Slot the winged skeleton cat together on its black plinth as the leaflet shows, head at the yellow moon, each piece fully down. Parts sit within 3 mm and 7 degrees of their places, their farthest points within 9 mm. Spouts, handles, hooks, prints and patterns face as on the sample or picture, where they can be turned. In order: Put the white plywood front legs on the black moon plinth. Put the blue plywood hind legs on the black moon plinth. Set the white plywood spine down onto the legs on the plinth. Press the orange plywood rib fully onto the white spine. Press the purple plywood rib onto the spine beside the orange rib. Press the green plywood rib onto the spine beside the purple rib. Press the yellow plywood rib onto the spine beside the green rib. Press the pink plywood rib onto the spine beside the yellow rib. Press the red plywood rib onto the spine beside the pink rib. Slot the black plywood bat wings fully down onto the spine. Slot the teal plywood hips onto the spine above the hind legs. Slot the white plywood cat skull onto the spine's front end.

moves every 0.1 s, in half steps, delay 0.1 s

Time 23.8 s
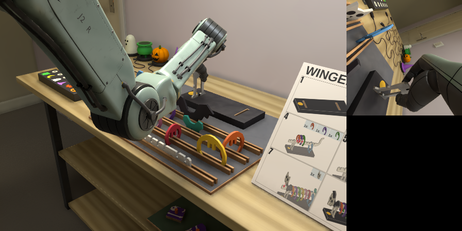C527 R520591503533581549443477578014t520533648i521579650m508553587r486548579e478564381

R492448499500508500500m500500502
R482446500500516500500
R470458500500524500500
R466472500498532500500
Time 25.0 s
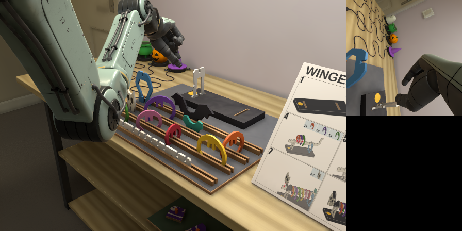C527 R501578502555582518501478598014t520533648i521579650m508553589r486549580e461567382

R464500502500536500500
R462500503498538500500
R462502503498538500500
R464500502498536498500
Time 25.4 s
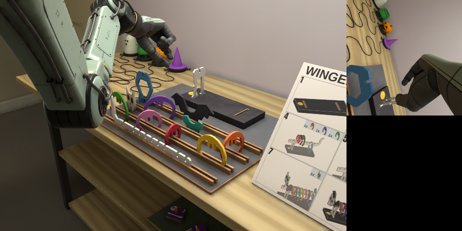C527 R493578502557582500531478592014t520533648i521579650m508553589r486549580e453563391

R464500502498536498500
R464500502498536500500
R464500502498536500500
R466500502498536500500
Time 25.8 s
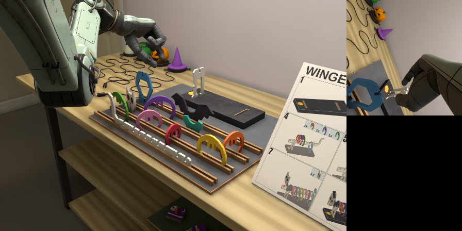C527 R485578502556581483555479580014t520533648i521579650m508553589r486549580e446555401

R466502502498536502500
R468506502498536502500
R470510502498532500500
R474512501500526500500
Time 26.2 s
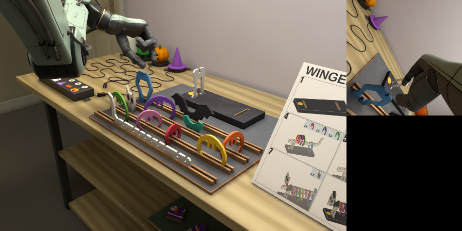C527 R478579501549582470573480565014t520533648i521579650m508553589r486549580e442547410

R484512500500518500500
R492508499
R498504498500502502500
R500500500
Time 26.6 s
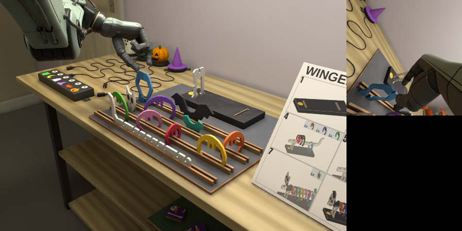C527 R475582501546581464580480557014t520533648i521579650m508553589r486549580e439540416

hold
hold
R500514500t499502500i500498500
R500526498t499503500i500496500
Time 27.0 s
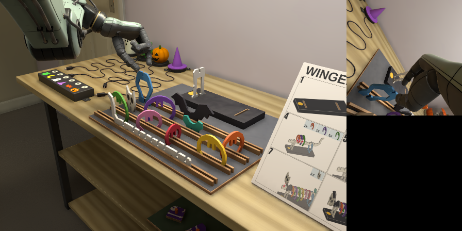C527 R475582501545582465580480556014t520533648i521579650m508553589r486549580e440539416

R500534498498500498500
R500536500t500503500i500496500
R500530502t500503500i500496500
R500520500i500496500
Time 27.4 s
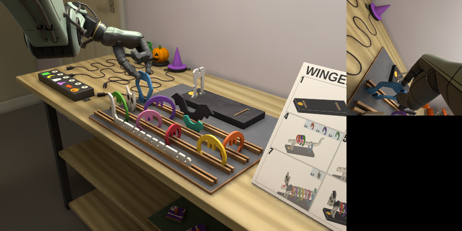C527 R475590501546581463580480557007t519537648i521574650m508553590r486549580e439538417

R500510500t500503500i500496500
Ri501496500
Rt500503500i501495500
Rt500503500i501495500
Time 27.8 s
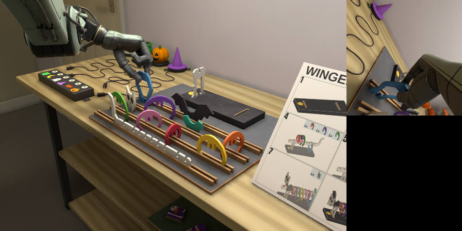C527 R475591501546581464580480557002t520540648i522570650m508553590r486549580e439538417

Ri500495500
Rt500503500i500495500
Rt500503501
Rt500499500i500499499
